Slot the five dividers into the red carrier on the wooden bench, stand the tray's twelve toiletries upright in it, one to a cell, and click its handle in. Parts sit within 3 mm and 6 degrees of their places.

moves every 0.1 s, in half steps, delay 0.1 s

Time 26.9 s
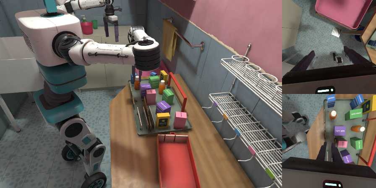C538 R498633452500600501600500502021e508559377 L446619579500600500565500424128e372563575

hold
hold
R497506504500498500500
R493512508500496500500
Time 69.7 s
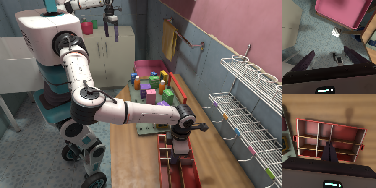C538 R539666349500600500498500400015e468577337 L446619579500600500565500424128e371563575

hold
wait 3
R500494500
R500482500
R498462501
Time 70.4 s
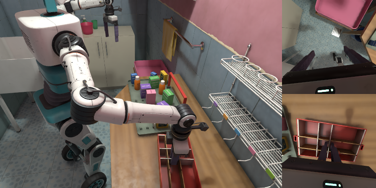C538 R539664349500600500498500400015e467577336 L446619579500600500565500424128e371563575

R493448508500504500506
R472458533500516500500e475504491
R451474558499528503500e467506488
R440486570501534502500e467502488
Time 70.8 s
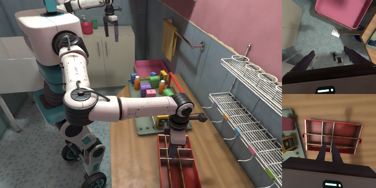C538 R534655355500600500487500401021e462577334 L446619579500600500565500424128e371563575

R436490572500536500500e468502490
R436492575500538500500e474504493
R438494576501538502500e485504497
R442494574502536504500e492502498
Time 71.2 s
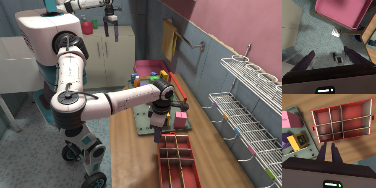C538 R520653371501600499460500408021e456578333 L446619579500600500565500424128e371563575

R447494571501536502500e500502500
R457494568501536502500e510502502
R467492565503536501500e522498507
R479492563501536502500e534498509
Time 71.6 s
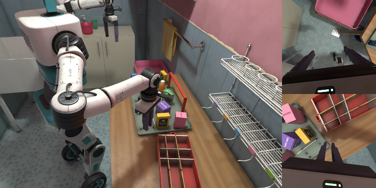C538 R511651386501600500437500422021e458578333 L446619579500600500565500424128e371563575

R489492560501536502500e544502515
R500492559501536502500e550500517
R509492554501536502500e553492519
R518492551502536499500
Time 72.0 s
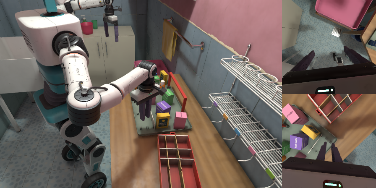C538 R510650399500600499419500442021e469577337 L446619579500600500565500424128e371563575

R523494551502536499500
R525492550500536500500
R525492548500536500500
R523494544500532500500
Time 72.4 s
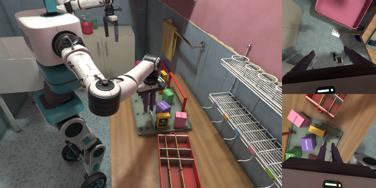C538 R516648410500600499406500466021e481574344 L446619579500600500565500424128e371563575

R521494539502528499500
R515496528502520499500
R508498519500514500500
R503498510
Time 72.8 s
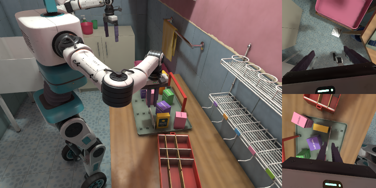C538 R519647416500600499402500482021e488572349 L446619579500600500565500424128e371563575

hold
hold
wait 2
R502508499
R502520499
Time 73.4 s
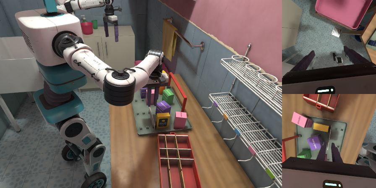C538 R519647417500600500402500482021e488572349 L446619579500600500565500424128e371563575

R499540498
R500556500
R500562500
R499560498
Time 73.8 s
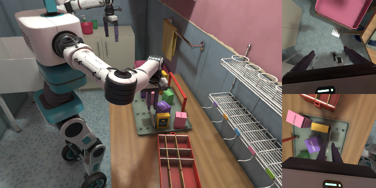C538 R519657417500600499402500482021e490572351 L446619579500600500565500424128e371563575

R500544500502500499500
R500528500
hold
R500504500
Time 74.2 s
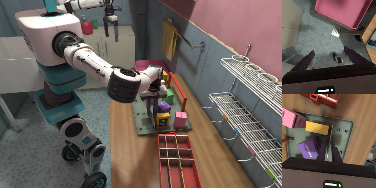C538 R519665416500600500402500482021e491572352 L446619579500600500565500424128e371563575

hold
R500500500500500500479
hold
hold
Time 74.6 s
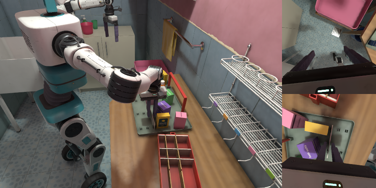C538 R519665416500600500402500482017e491572352 L446619579500600500565500424128e371563575

hold
hold
hold
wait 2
R500490500
